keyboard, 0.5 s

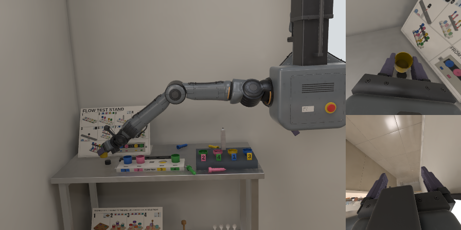R 607 460 1667, 57 81 -10, 17 0 99, 94. L -405 537 1712, -66 53 53, 63 1 78, 43. Camera 606, -1 20 98, 100 5 0

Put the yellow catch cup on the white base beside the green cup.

L> d110 r25 s29 e19 x6
